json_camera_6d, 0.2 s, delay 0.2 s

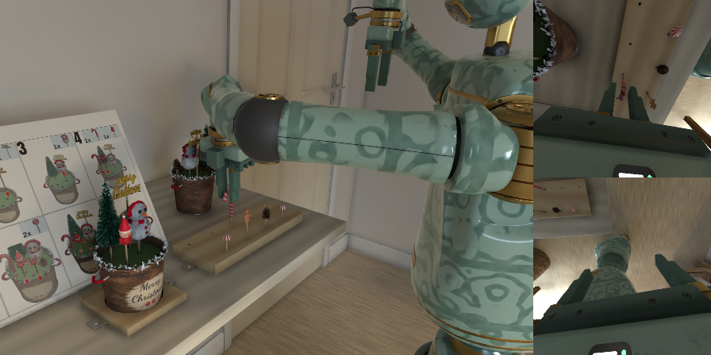R 249 -214 975, -5 94 34, 45 -28 85, 110. L -82 35 930, 1 91 41, 81 24 -54, 22. Camera 1289, 5 -94 -34
{"right": {"position": [0.249, -0.214, 0.975], "rotation": [-0.894, -0.193, 0.404, 0.445, -0.283, 0.850], "gripper": 0.110}, "left": {"position": [-0.082, 0.035, 0.930], "rotation": [0.590, -0.337, 0.734, 0.807, 0.240, -0.539], "gripper": 0.022}}

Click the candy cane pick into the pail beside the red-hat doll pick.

{"right": {"position": [0.249, -0.214, 0.974], "rotation": [-0.894, -0.194, 0.404, 0.445, -0.283, 0.850], "gripper": 0.110}, "left": {"position": [-0.081, 0.036, 0.931], "rotation": [0.590, -0.337, 0.733, 0.807, 0.241, -0.539], "gripper": 0.000}}
